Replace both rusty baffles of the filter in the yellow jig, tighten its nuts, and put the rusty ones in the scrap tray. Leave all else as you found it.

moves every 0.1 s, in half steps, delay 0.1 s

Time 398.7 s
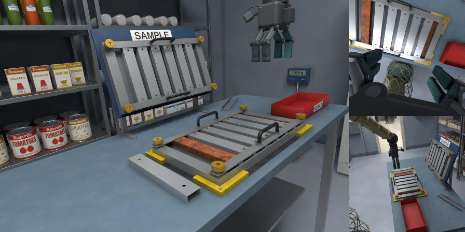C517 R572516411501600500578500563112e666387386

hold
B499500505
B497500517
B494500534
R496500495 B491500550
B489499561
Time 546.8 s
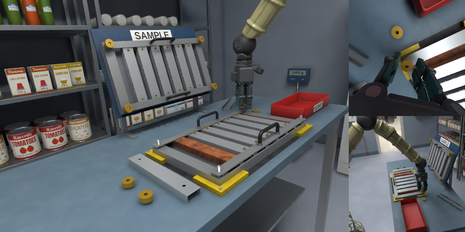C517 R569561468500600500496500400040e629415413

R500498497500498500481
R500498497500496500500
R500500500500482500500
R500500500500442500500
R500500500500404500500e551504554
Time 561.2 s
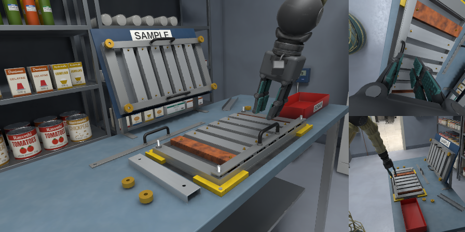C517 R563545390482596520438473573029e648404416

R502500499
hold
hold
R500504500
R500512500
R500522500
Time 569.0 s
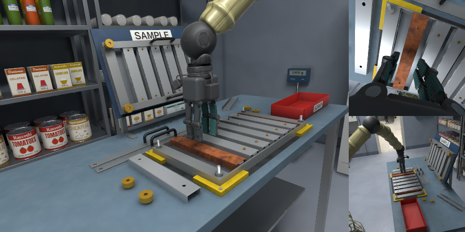C517 R517558387500600500576500565046e610425402

R502534499
R500534500e486518501
R500532500e487518502
R500526500e488516501
R500516500e493508500
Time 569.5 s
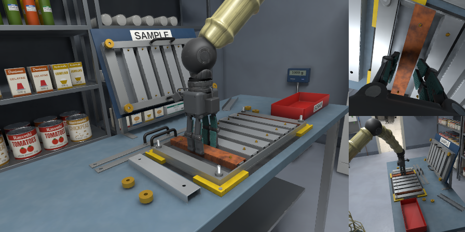C517 R517567387500600499576500565046e606430402

R502510499e496506501
Re497502500
hold
hold
R499500498502500499487
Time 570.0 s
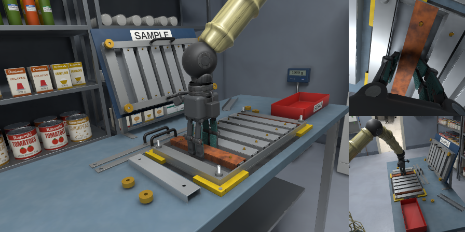C517 R517568387500600500576500565046e606430402

hold
hold
hold
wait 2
R500498500500500500490
hold
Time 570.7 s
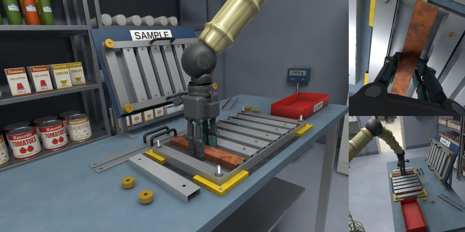C517 R517568387500600500576499565040e605430402

R500492500
R500484500
R502472499
R500462497
R495454494e517482503
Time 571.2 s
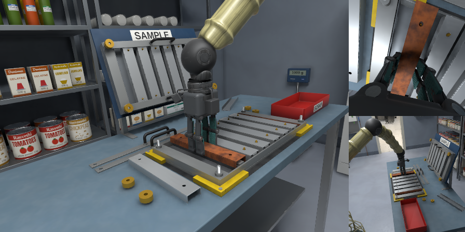C517 R517564387500600500576500565040e607427401

R488452487
R471462474
R453472455
R435488434
R422498423e447536447
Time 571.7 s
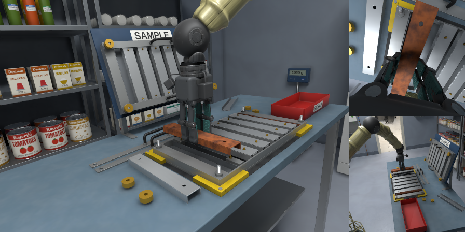C517 R509554380501600500576499565040e604427395

R416508418e440548444
R413512417500500503500e440554440
R415514416e442558436
R416518415e442564433
R415518416e443572430
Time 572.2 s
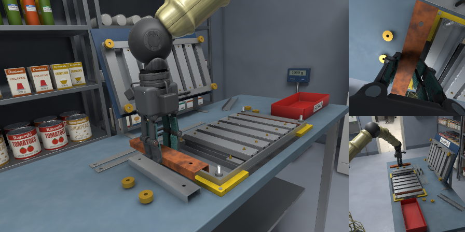C517 R487557358501600500576499565040e588443378

R416520418
R425522426
R438526438
R458532459
R474536477
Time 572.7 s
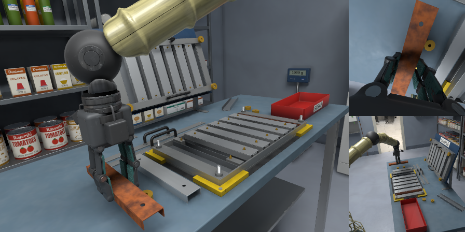C517 R467563338501600500576499565040e576463361

R487534489
R496532498e494528512
R501524502e495524521
R501516502e497518517
hold
